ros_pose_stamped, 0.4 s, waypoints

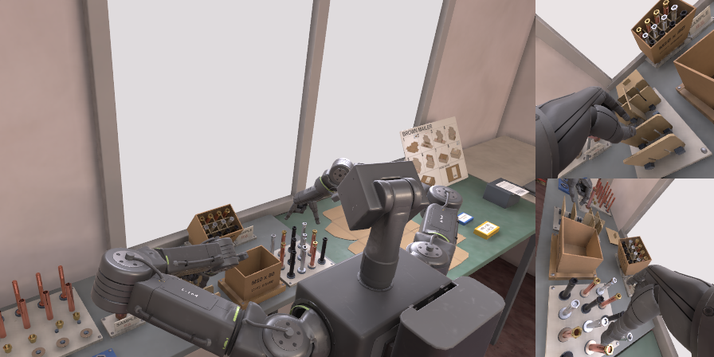R 526 -260 171, 0 0 -100, 71 70 0, 60, tips 13 -11 103, 13 88 104, 5 37 62, -9 34 56, -18 33 50. L 501 123 108, 8 1 -100, -99 -8 -8, 5, tips 13 -27 105, 13 -52 106, 6 -37 62, -8 -34 55, -18 -33 50. Base. Camera -349 621 952, 68 -57 -46, -61 -79 8
right_pose: {position: {x: 0.5261, y: -0.2598, z: 0.1711}, orientation: {x: 0.384, y: 0.923, z: 0.002, w: 0.002}}
right_gripper: {position: 0.0601}
right_thumb: {thumb_x: 0.0127, thumb_y: -0.0106, thumb_z: 0.1032}
right_index: {index_x: 0.0126, index_y: 0.0876, index_z: 0.1043}
right_middle: {middle_x: 0.0050, middle_y: 0.0366, middle_z: 0.0624}
right_ring: {ring_x: -0.0085, ring_y: 0.0335, ring_z: 0.0561}
right_little: {little_x: -0.0182, little_y: 0.0325, little_z: 0.0503}
left_pose: {position: {x: 0.5012, y: 0.1230, z: 0.1075}, orientation: {x: -0.736, y: 0.676, z: -0.028, w: 0.029}}
left_gripper: {position: 0.0047}
left_thumb: {thumb_x: 0.0125, thumb_y: -0.0273, thumb_z: 0.1048}
left_index: {index_x: 0.0128, index_y: -0.0523, index_z: 0.1059}
left_middle: {middle_x: 0.0056, middle_y: -0.0369, middle_z: 0.0621}
left_ring: {ring_x: -0.0081, ring_y: -0.0340, ring_z: 0.0551}
left_little: {little_x: -0.0176, little_y: -0.0328, little_z: 0.0498}
base: {forward: 0.0000, left: 0.0000, turn_left: 0.000}

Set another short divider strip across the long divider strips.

right_pose: {position: {x: 0.5261, y: -0.2595, z: 0.1712}, orientation: {x: 0.384, y: 0.923, z: 0.002, w: 0.002}}
right_gripper: {position: 0.0595}
right_thumb: {thumb_x: 0.0125, thumb_y: -0.0103, thumb_z: 0.1033}
right_index: {index_x: 0.0130, index_y: 0.0890, index_z: 0.1042}
right_middle: {middle_x: 0.0050, middle_y: 0.0364, middle_z: 0.0626}
right_ring: {ring_x: -0.0086, ring_y: 0.0336, ring_z: 0.0560}
right_little: {little_x: -0.0180, little_y: 0.0330, little_z: 0.0508}
left_pose: {position: {x: 0.4992, y: 0.1250, z: 0.0666}, orientation: {x: -0.742, y: 0.669, z: -0.027, w: 0.030}}
left_gripper: {position: 0.0046}
left_thumb: {thumb_x: 0.0125, thumb_y: -0.0274, thumb_z: 0.1048}
left_middle: {middle_x: 0.0055, middle_y: -0.0361, middle_z: 0.0615}
left_ring: {ring_x: -0.0081, ring_y: -0.0338, ring_z: 0.0544}
left_little: {little_x: -0.0174, little_y: -0.0328, little_z: 0.0499}
